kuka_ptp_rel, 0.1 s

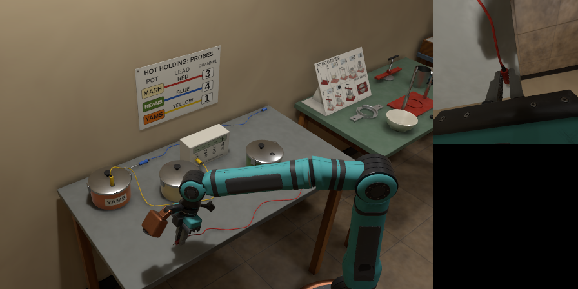R joints -50 2 104 11 64 -48, 451 518 90, -2 25 -97, -100 -6 1, 14. Base. Camera -412 1015 1234, 65 -48 -59, -56 -82 4

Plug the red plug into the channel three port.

PTP_REL {A1 0.38, A2 -0.22, A3 0.38, A4 -0.10, A5 -0.23, A6 0.62}
GRIP(0.0)
